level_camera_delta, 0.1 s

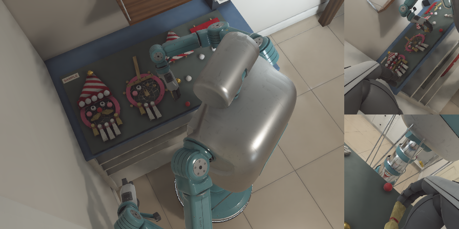R -30 1493 756, 1 100 -1, 45 -1 -89, 59, tips 15 10 124, 23 83 125, 6 83 125. L -168 1272 214, 0 100 0, 29 0 -96, 96, tips 15 12 123, 21 -106 124, 4 -106 125. Base. Camera 1553, -2 92 39, 100 2 0

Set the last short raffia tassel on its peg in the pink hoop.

R463505485500501500485t500508499i500496499m500497500 L500500500500500500500
